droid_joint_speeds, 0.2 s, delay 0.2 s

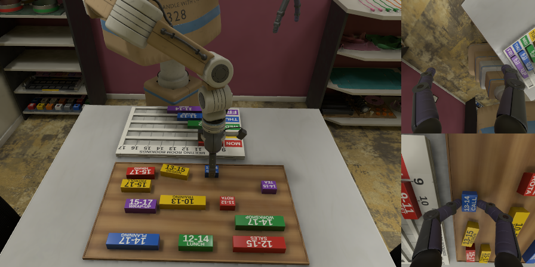R joints 101 24 -132 86 -52 11 -158, 434 -273 32, -1 0 -100, 64 -77 -1, 27, tips 0 -20 147, 0 24 147. L joints 139 33 -114 117 -75 36 -99, 339 242 291, 0 0 -100, 0 -100 0, 126, tips 0 75 146, 0 -74 147. Torso joints 463. Base. Camera 820 -766 661, -51 59 -63, 75 66 0

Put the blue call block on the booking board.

[0.09, 0.02, 0.02, 0.08, -0.06, 0.01, 0.04, 0.92, 0.000, 0.064, -0.026, 0.000, -0.090, -0.037, 0.00, 0.00, 0.00, 0.00, 0.00, 0.00, 0.00, 0.00, 0.000, 0.000, 0.000, 0.000, 0.000, 0.000, 0.000, 0.000, 0.000, 0.00]
